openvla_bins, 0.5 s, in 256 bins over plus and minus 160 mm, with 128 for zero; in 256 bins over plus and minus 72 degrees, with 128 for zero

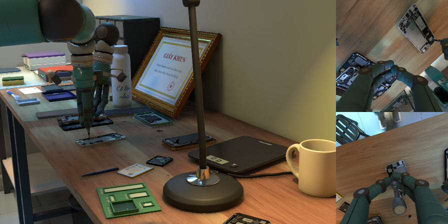R -217 23 1240, 3 97 24, -25 -23 94, 3, tips 0 -9 145, 12 9 146, -12 13 146. L -223 0 1384, -18 98 1, -34 -5 -94, 0, tips 0 6 145, 12 -4 146, -12 -3 146. Base. Camera 391, -2 -97 -25

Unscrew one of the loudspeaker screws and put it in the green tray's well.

128 128 128 129 167 138 0 128 126 130 128 130 130 128 129 129 128 128 128 128 128 128 0 128 128 128 128 128 128 128 128 128 128 128 128
